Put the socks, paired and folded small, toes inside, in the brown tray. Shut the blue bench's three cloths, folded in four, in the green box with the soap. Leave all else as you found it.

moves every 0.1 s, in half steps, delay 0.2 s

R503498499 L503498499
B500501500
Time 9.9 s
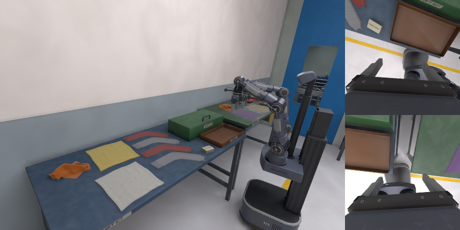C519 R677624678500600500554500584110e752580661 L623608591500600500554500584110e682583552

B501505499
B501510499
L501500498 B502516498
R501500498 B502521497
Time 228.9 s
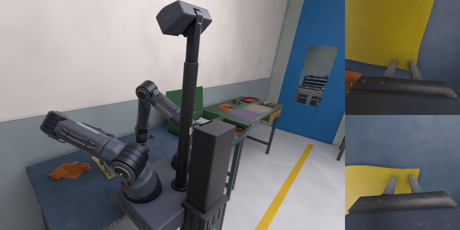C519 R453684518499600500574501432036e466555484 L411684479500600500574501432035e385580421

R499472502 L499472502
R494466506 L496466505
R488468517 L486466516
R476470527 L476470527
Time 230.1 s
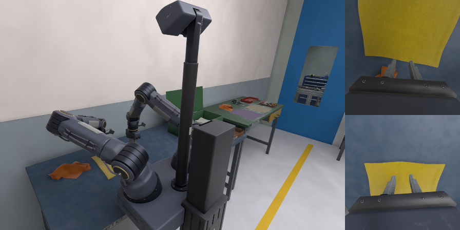C519 R434670539500600500573500432036e464559487 L392670500500600500574500432035e386581427

R464510542 L463508544499500497500
R465512541497500497500 L464510542499500497500
R465516541497500497500 L464516542497500497500
R467518539497500497500 L466518541497500497500
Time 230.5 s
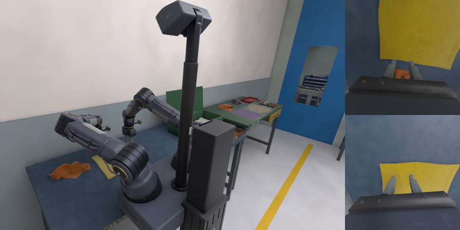C519 R426671549501600499573498432036e462567494 L383671510502600499574498432035e388587435

R473518535495498496500 L470518536495498496500
R477516528495500496500 L475516529497500497500
R482516521497500497500 L481514523497500497500
R487514512 L487512514
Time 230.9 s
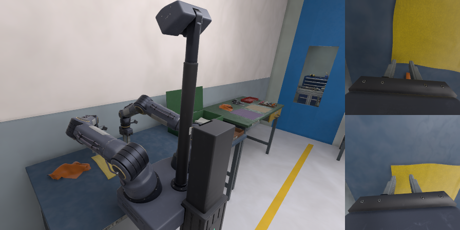C519 R419675557505600495574493433036e460579503 L376675519505600496574493433035e393595446

R494508506 L493508508
R499500502500500500500
hold
L503496499500500500500
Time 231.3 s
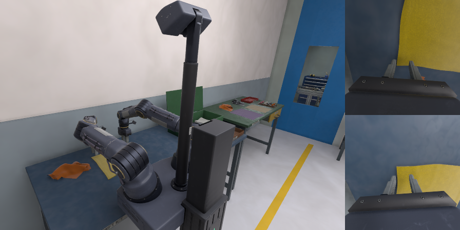C519 R416677560506600494573492433036e460587508 L374677522507600494574491433035e397601453

hold
L503498499
R503500499 L503500499
R501510503 L500510500
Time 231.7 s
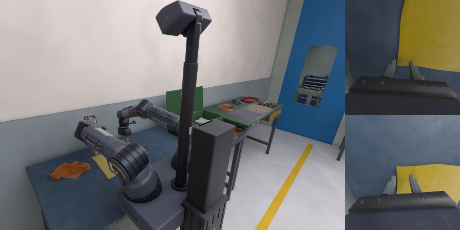C519 R417677560507600494573491433036e460587508 L374677522507600494573491433035e398601453

R501520504500502500500 L499520502500502500500
R502526505 L499524502
R501524504500502500500 L501524503500502500500
R501516503 L501516503
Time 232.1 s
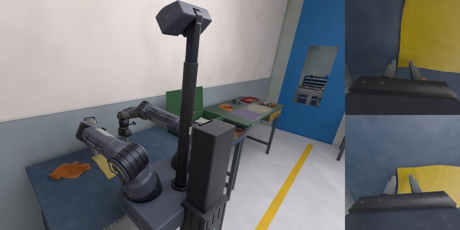C519 R416680561507600494573491432036e460590509 L373680522507600494573491432035e398603454

R502512501 L502512501
R503508499 L501508498
R503508499499500502495 L503508497499500502496
R503504497 L506504496
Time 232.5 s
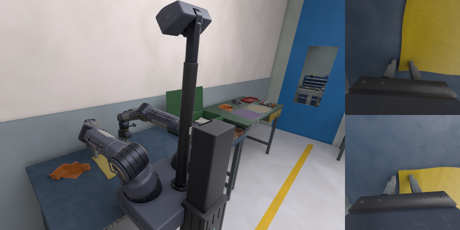C519 R416684562507600494572491432036e460593511 L373683523507600494573491432035e400606456

R506502496498500499490 L506502494499502497491
R506502494497500497500 L507502492
R506502494497502497494 L506502494497500497493
R509502493498502495500 L509502493
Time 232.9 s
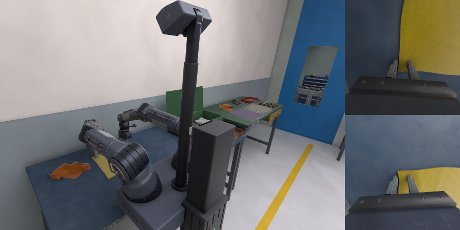C519 R417684561507600493573491432026e460594511 L373684523507600494572490431027e400607457

R508502494498500495495 L509500493497500497496
R508502494495500496500 L509502493496500494500
R508502494495500496495 L509502493494500494495
R508502494496500494500 L509502493496500494500
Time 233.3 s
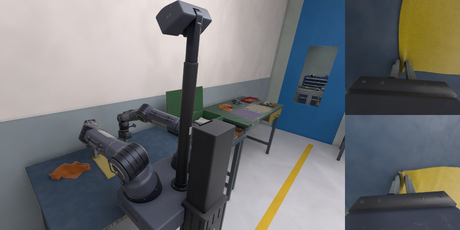C519 R417684560510599491572487432015e460595512 L374684522509599492572488432015e401607457

R508502494498500495497 L509502493497500497497
R511502493 L509502493
L509502493498500499500
R506502496
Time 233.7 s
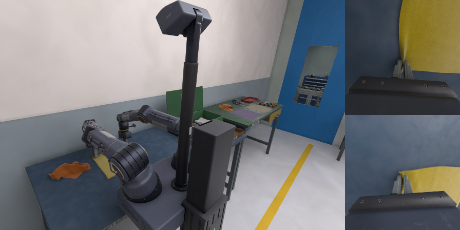C519 R418684560512599488571483432006e461597513 L375684521512599489572483432006e403609459

hold
hold
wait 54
R508492494502500505500e494480481 L507492492505500504500e473488474
R512482489505498510500e492450468 L511480487510500508500
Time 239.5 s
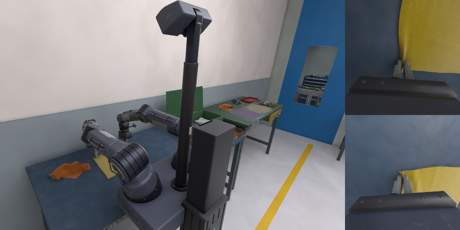C519 R419684559512599488571483432006e461596512 L376684521512599488572483432006e402609459

R515470482510498514500 L513468481514498509500
R517462481512500515500 L518462479515498512495
R521456478510500514500 L521458478515498512500
R523454476510500514500 L524456474513500511500
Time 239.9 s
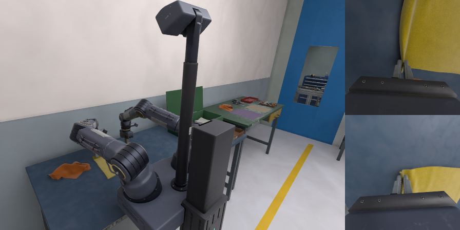C519 R421680557505600493573491432005e459586506 L378680518507600495573491432006e394602449

R527454471510500514500 L527454471511500510500
R530454470510500514500 L530452468511500510500
R528456468508500513500 L530456468512500508500
R528460468509502512500 L529460466514498509500e492454451
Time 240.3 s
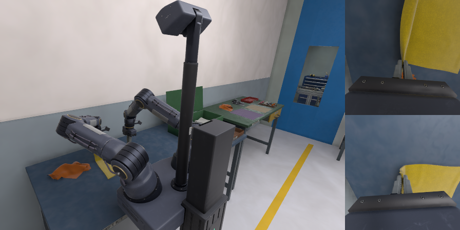C519 R425671552495600500573504432005e462569498 L382671513499600505573504432004e388589437

R531470466509502512500 L531470466513498511500e495460454
R533474465508500513500 L532474464513500511500
R534478463508500513500 L533478465512500508500
R534482463508502513500 L536482464512500508500
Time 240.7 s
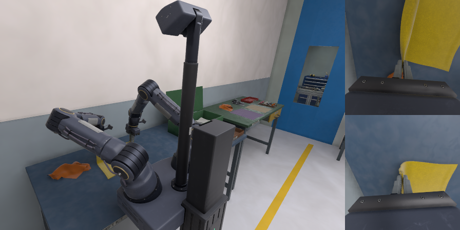C519 R431664545486599507572515432005e468555491 L388664506492599514573516433004e387578426

R534488463509502512500 L535488461512498508500
R534492463507500511500 L535492461509498510500
R535502461507500511500 L535502461509500510500e508476477
R537514462507502509500 L537512462509500510500e504486482
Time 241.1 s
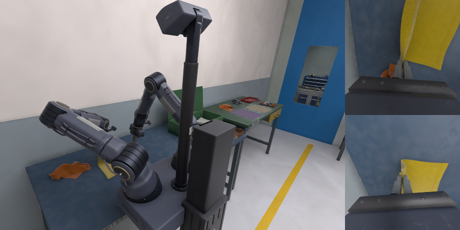C519 R438661537477596513569526433005e477544487 L395661498486596522572526436004e388569418

R537526460507502509500 L537524460509500510500
R537534460508500507500 L537532460507500509500
R536538464508500507500 L534536463506498508500
R533536467508500507500 L533536467506498506500
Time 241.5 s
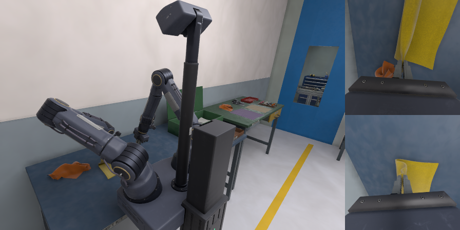C519 R445664529470594518567534434005e485539493 L402664490479594528570534438004e389565414

R526530473506500506500 L529534472506500506500
R522526474504500506500 L524530474504500508500
R519528475505500504500 L521528476504500508500
R519528477507502505500 L521528478502500507500
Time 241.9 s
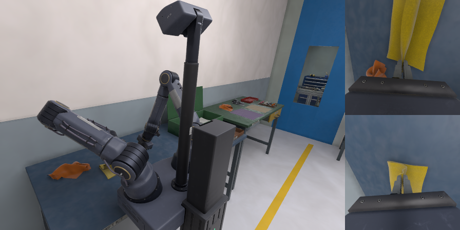C519 R451672523467591523565540436005e494543513 L408672484475591532569540439004e388568415

R518526479 L518526479502500507500
R515524482506500502500 L517524483502498507500
R511520487 L511518487
R510514489504500501500 L510514491501500504500
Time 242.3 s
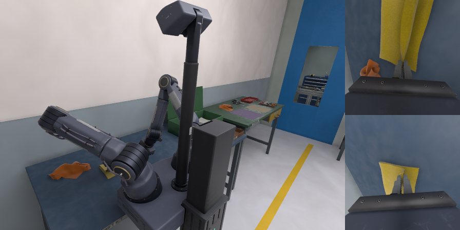C519 R454677518465590527564544437005e493550521 L412677479471590533567544440004e386574418

R506506494
R503502497
L500498500500500500500
hold
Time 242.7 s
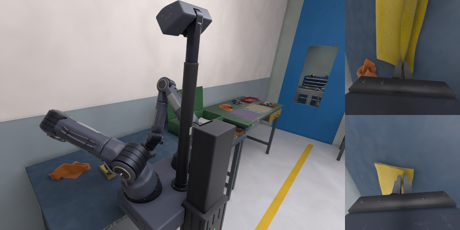C519 R456680516464589529564546438005e490554523 L414680478469589533566546440004e385578420

hold
hold
R503502499499500497500 L503502497500500500500
R503504497 L504504495499500497510
R503504497499500497500 L504504495499500497504
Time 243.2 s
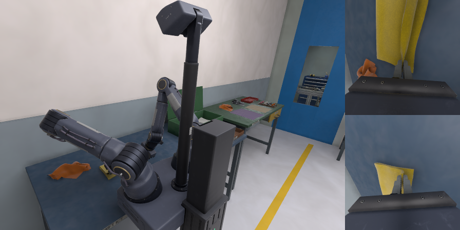C519 R456680516464589528564545438005e490554523 L414680478469589533566545440004e385578420

R504502499498500499507 L503500497500500500509
R505500498 L505498498
R506498496500500500515 L506498496499500502512
R506498494 L506500494
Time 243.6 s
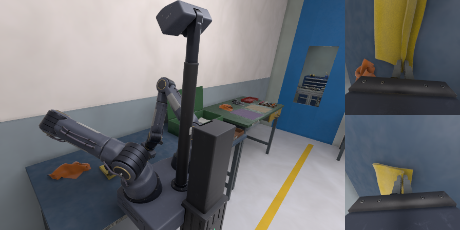C519 R456681516466590527565544437005e490555523 L414681477470590533567544440007e385579420

R506498494 L507500492498500499500
R513498488497500497500 L513498488498500495500
R517498483494500494500 L519498483494500492500
R522498480493500491500 L522498480493500491500e500494494
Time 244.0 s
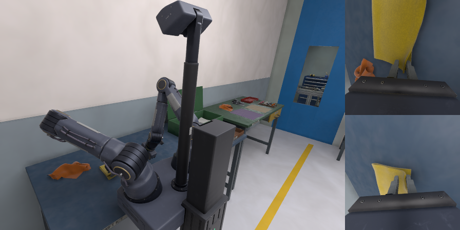C519 R457681515466590527565543437020e490555523 L415681476470590532567543440020e385579420

R522498480491500490500 L522498480491500490500e502494494
R522498480491498490500 L522498480491500490500
R521496482491498490504 L519496481491502490504
R515484488491500488500 L513482488491502490500
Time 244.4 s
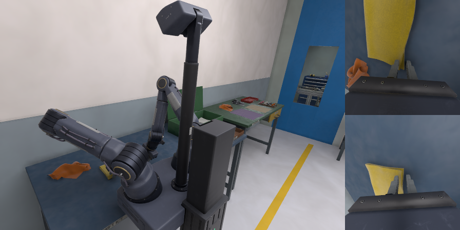C519 R461681511472593522567535435020e490552520 L419681472476593527570535438020e385577419

R508470494489500488507 L506468494489500490507
R503464497489500488500 L503462499489500488500
R503464499489500488503 L502464501489500488503
R499466497491500490500 L500466500491500490500
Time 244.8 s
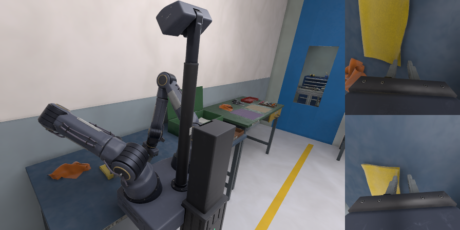C519 R464677509479597515570525433027e491545513 L421676470483597520571526435027e387571417

R494464498492498493500 L500466500491502490500
R498470499492500493500 L503470499493502491500
R502482501496500494500
L502494501
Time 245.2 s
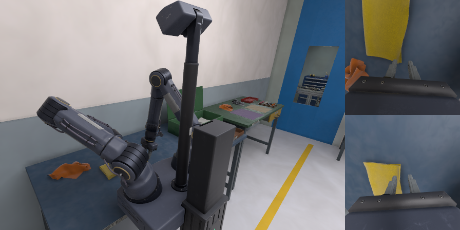C519 R463669509486599508572516433030e483538484 L421669470491599513572516433030e390563414

R504500501
hold
R500498500500496500500 L497496497500498500506
R491496497501488498500 L481488489499496497500
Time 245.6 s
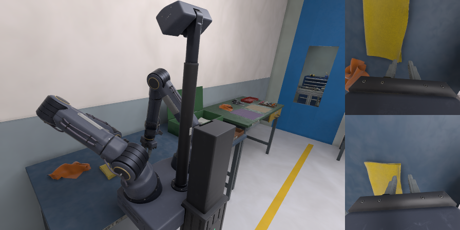C519 R463668509487599507572514432030e482538476 L421668470492599512573514433030e391562412

R480494495499480496503 L464478483499496497513
R473494493500476494500 L453472477499494496500
R469494491498472493504 L447468477499494496508
R465494490498468493500 L439466474499494496500e509486438
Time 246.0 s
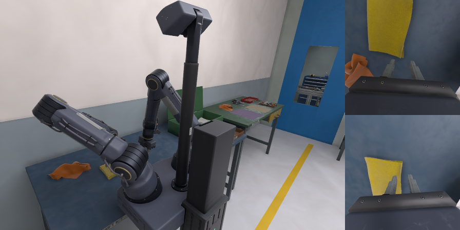C519 R460668508489599505579512439030e480539474 L416665468493599511574513434043e391560407

R463494489498466493500 L437466474499494496507e508490439
R462494489498464493500 L433464472498492495500e509492444
R458494485498462493500 L433464474497492497507e511492451
R458496485498462493500 L432464476497492497500
